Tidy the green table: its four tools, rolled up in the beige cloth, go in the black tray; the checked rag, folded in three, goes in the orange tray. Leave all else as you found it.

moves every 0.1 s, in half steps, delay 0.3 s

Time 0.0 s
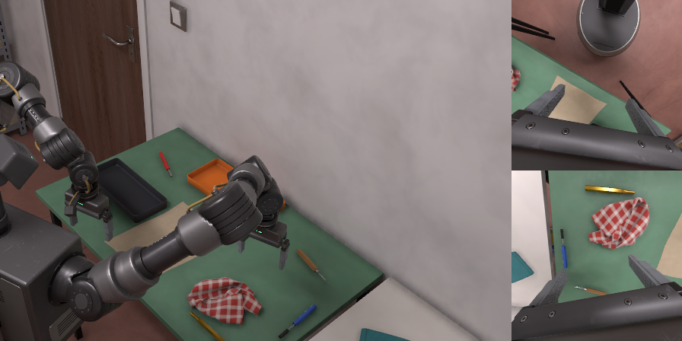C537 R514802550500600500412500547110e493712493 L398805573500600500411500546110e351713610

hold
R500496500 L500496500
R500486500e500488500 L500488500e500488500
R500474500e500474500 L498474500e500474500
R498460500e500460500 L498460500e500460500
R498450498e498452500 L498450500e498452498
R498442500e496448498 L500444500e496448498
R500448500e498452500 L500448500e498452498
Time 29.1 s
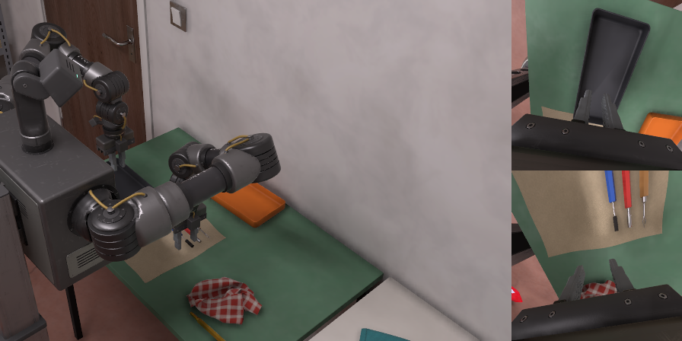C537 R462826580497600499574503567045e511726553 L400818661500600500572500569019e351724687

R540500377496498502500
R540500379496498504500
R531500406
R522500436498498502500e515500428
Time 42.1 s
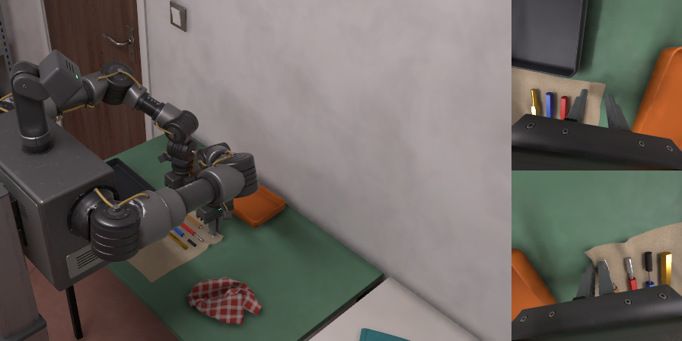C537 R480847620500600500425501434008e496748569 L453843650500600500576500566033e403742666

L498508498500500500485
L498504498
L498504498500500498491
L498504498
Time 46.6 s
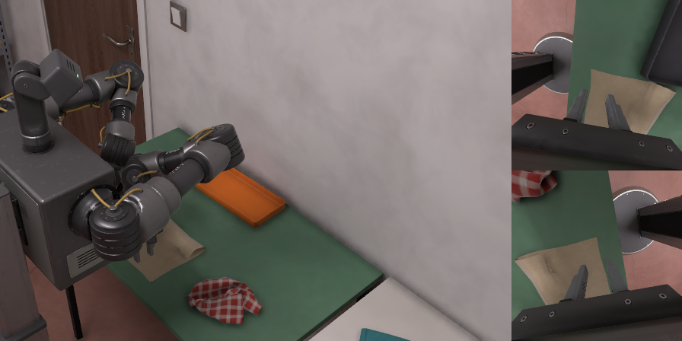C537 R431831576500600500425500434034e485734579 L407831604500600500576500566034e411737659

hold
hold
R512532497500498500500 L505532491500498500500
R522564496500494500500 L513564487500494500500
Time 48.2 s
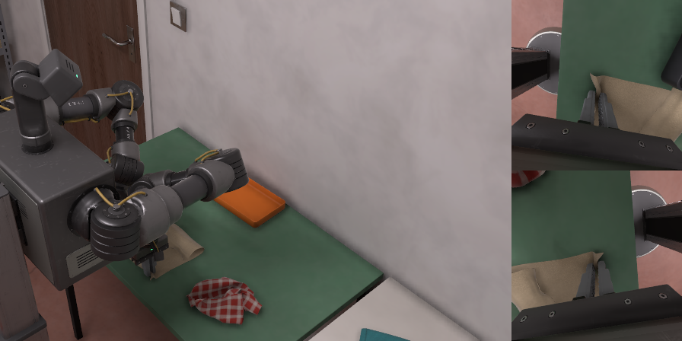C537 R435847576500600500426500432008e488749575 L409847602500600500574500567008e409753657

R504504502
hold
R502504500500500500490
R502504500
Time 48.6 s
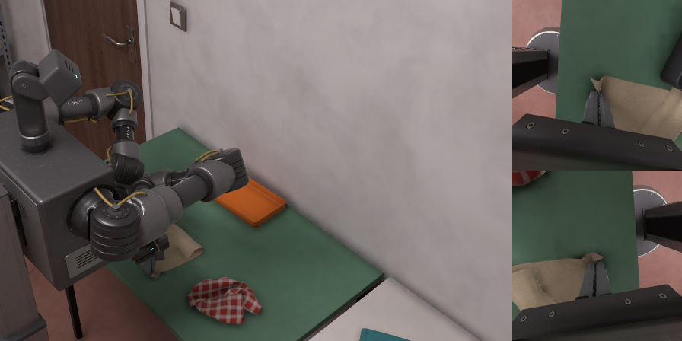C537 R435847577500600500426500432002e489749574 L410847603500600500574500567002e409753658

hold
hold
R509476505 L507476509
R515448511e508442503 L516446519
R524424522 L529422527
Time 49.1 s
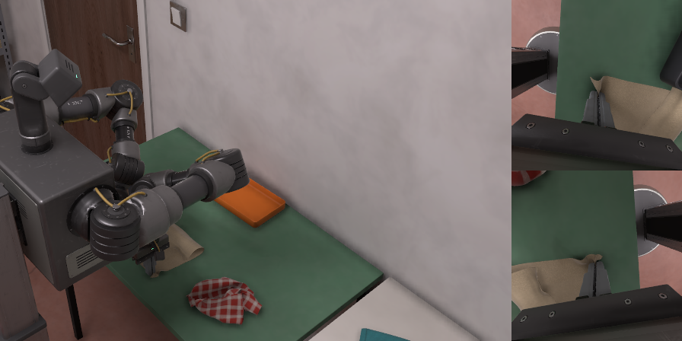C537 R435847577500600500426500432002e489749574 L410847603500600500574500567002e409753658

R533416529 L536416535
R546416542 L547416544
R559420552 L558420555e469412529
R573438567 L571438567e468426523
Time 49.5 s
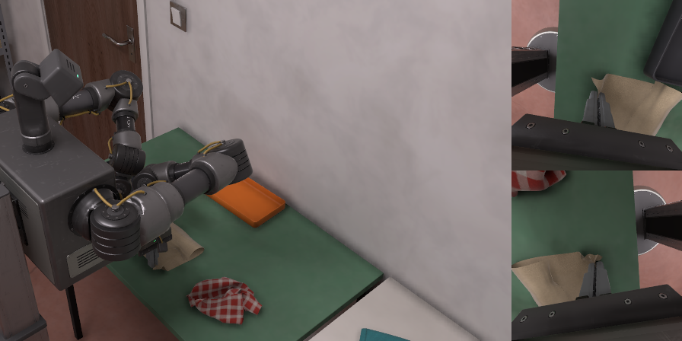C537 R439836580500600500426500432002e492735574 L414836607500600500574500568002e408739661

R584458576 L582458576
R589488582 L587488582
R589516582e509504491 L587514582
R582542576 L580542578
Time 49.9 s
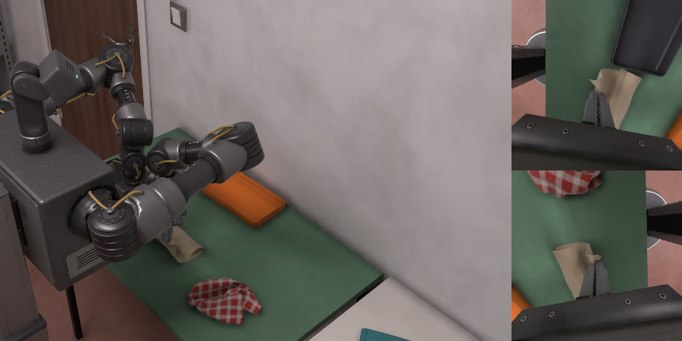C537 R451822591500600500426500432002e499723567 L426822618500600500574500567002e402725667

R573562569 L573562569
R553578551 L553580551
R535584533 L535584533
R518578514 L516580517e513552487
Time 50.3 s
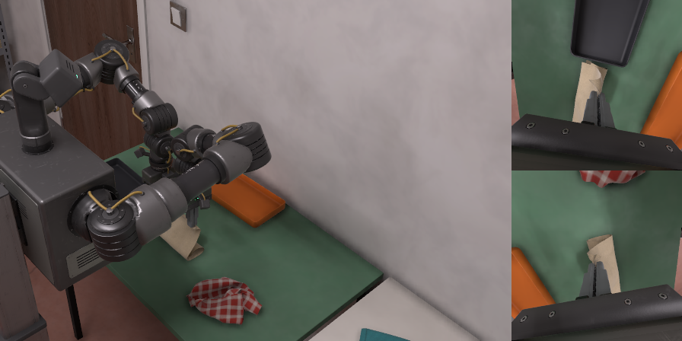C537 R466824605499600499426499432002e501724565 L441824632500600500574500568002e401726667

R507566505502500498510 L507566507502500498509
R502540502502500498509 L502540504
R502518502500500498514 L502518502502500500516
R502504504 L504504502
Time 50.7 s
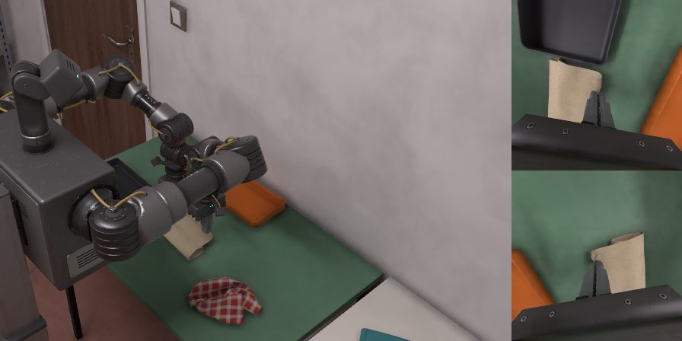C537 R474839612499600499426499432002e499736568 L449839639499600499574501568002e404738665

R505500506 L507500505
R513494513 L514494515
R520486520500500500540 L520486520500500500540
R513466511500500500540 L511466511500500500540
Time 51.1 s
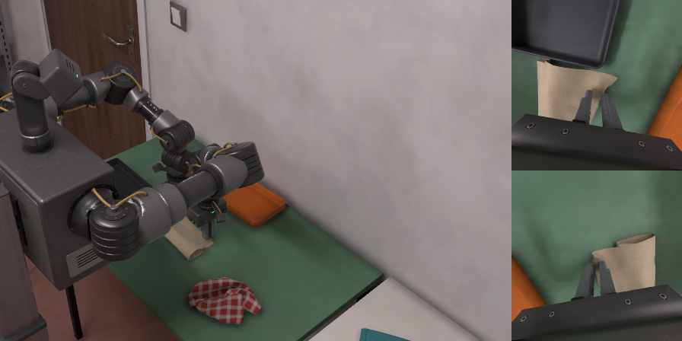C537 R475844613500600500426500432015e498739569 L450844640500600500574500567018e405741664

R497448490500500500540e511454493 L492448497500500500540
R478442462502500500540 L460442480500500500540
R462446437500500500533 L434446466500500500533e465458530
R454452426 L422454460e463462530
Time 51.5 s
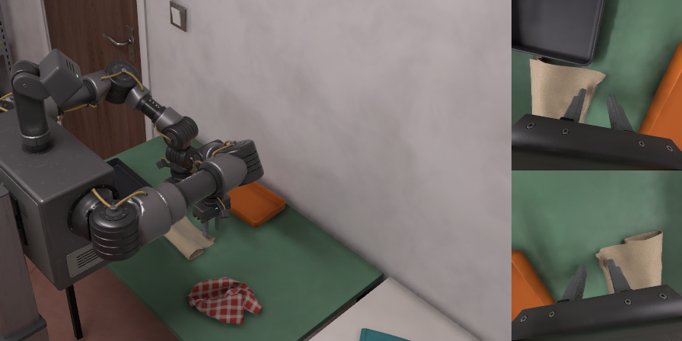C537 R478840616500600500426500432054e498735568 L453840643500600500574500567054e405737664

R457460428 L424460463e466466525
R473476450 L449474475
R488490477
hold
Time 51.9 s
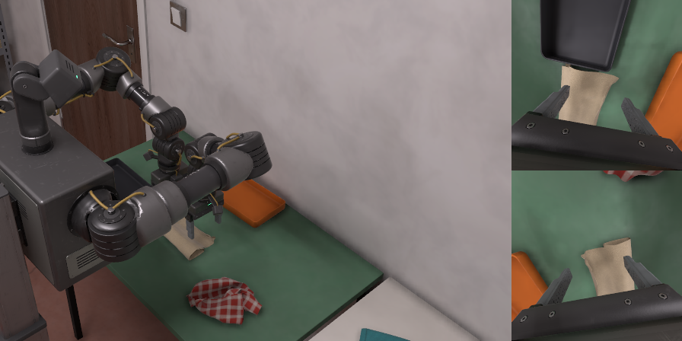C537 R471829604500600500426500432094e503727563 L440830637500600501574499567094e398729670

hold
hold
hold
R498526498 L496524496
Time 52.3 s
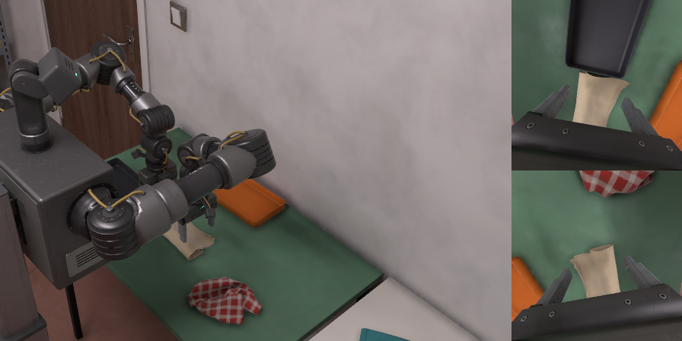C537 R468827599500600500426500432094e504726562 L436827634500600500574500567094e397728670

R498552496500498500500 L495552492500498500500
R499566494 L495566492
R502560498 L499560494
R500554498 L500552498
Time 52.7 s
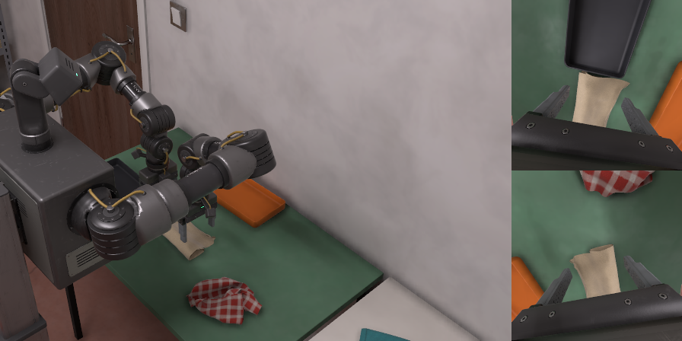C537 R468828599500600500426500432094e504727562 L436828634500600500574500567094e398729670

R498546498 L498548498
R498538498 L498540498
R500528500502500500477 L500530500500498498477
R502516502 L502514504
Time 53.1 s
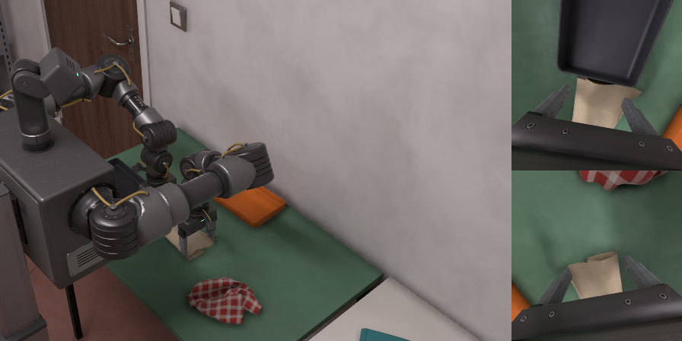C537 R468841599500600500427500432094e503737563 L435841633499600500573500568094e399739669

R502506502500500500460 L502504504500500500460
R502500504500500500466 L502500502500500500460
R502500502500500500490 L502500502500500500490
R502500504500500500490 L502500502500500500490
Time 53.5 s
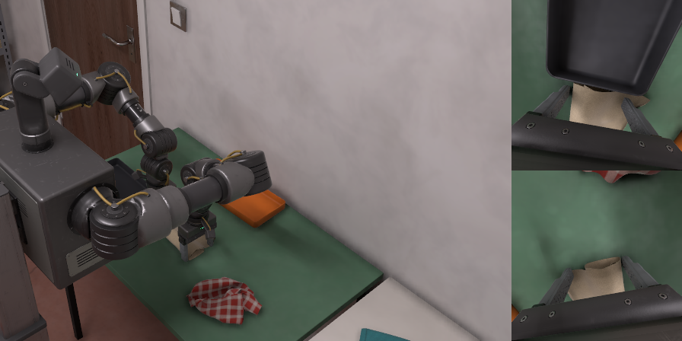C537 R468847599500600500427500432074e503742563 L435847633500600500573500569086e399744669

R502500504500500500490 L504500504500500500490
R502500504500500500490e496494504 L504500504500500500490
R504500502500500500490 L504500504500500500490
R504500504500500500490 L502500504500500500490
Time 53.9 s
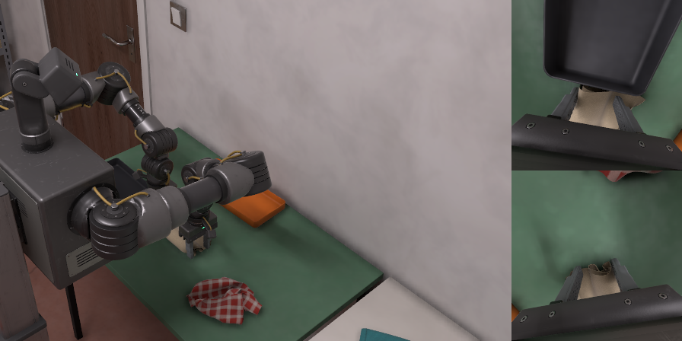C537 R469847599500600500427500432057e503742563 L436847634500600500573500569068e399744669

R504500504500500500490 L502500502500500500490
R502500502500500500490 L502500502500500500490
R500500500500500500490 L502500500500500500490
R500500500500500500490 L500500500500500500490
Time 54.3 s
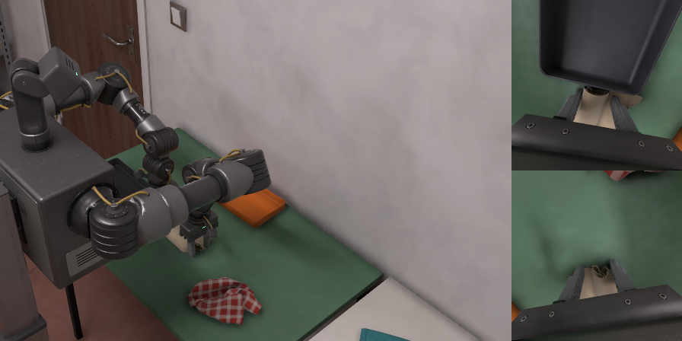C537 R469847600500600500427500432041e502741564 L437847635500600500573500569046e399744668

R500500500500500500490 L500500500500500500490
R500500500500500500490 L500500500500500500490
R500500500500500500490 L500500500500500500490
R500500500500500500492 L500500500500500500490
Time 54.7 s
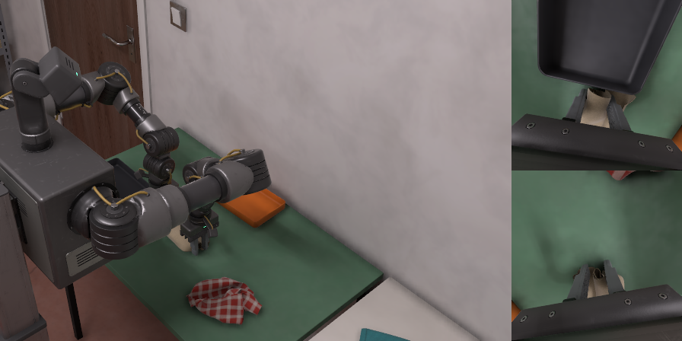C537 R470847600500600500427500432021e502741564 L437847635500600500573500568030e399744668

R500500500500500500495 L500500500500500500490
L500500500500500500492
L500500500500500500495
hold
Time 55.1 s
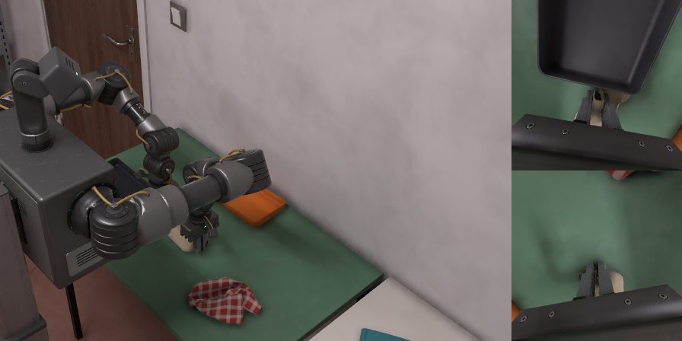C537 R470847600500600500427500432008e502741564 L437847635500600500573500568016e399744668

hold
hold
R502500500 L500502502
L500502502500500500490
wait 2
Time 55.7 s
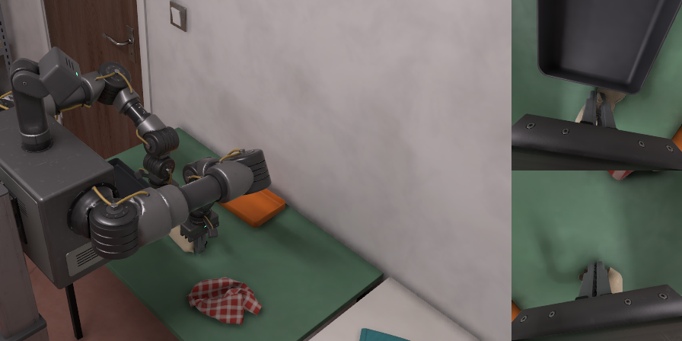C537 R470847600500600500427500432003e502741564 L437847635500600500573500568004e399744668

R500484500 L500484500e504484500
R498466502 L502466498e504468502
R498446502 L504446496
R496434500 L504434496
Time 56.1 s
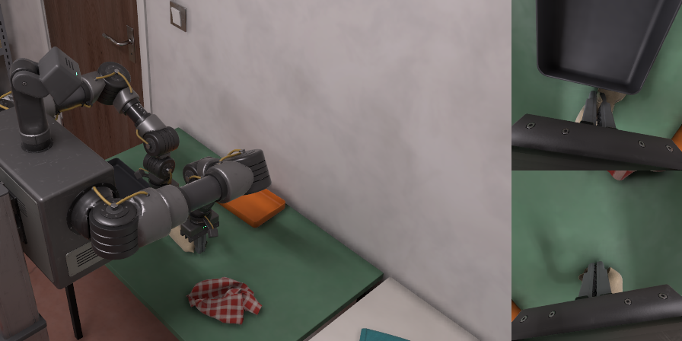C537 R470847600500600500427500432003e502740564 L437847635500600500573500568004e399743668

R498424500 L502422498
R498416500e503434494 L500414498
R500412500e501428492 L498414500
R500416500 L500418500
